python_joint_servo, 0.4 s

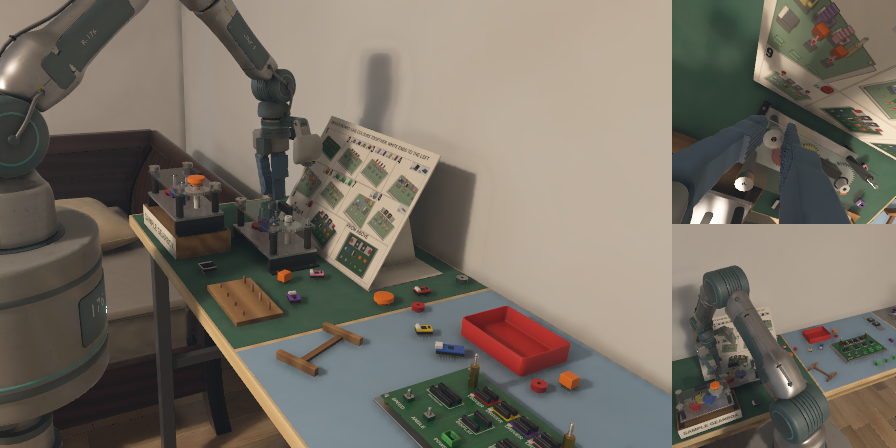R joints -43 43 93 -7 45 -171, 480 394 905, 5 -7 -100, 62 -78 8, 22. Torso joints 199. Base. Camera 467 -1031 1363, 10 93 -35, 99 -9 5
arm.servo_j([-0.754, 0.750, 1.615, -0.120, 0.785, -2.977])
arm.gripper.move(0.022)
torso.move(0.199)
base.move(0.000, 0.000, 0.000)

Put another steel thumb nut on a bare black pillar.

arm.servo_j([-0.754, 0.757, 1.615, -0.120, 0.778, -2.976])
arm.gripper.move(0.014)
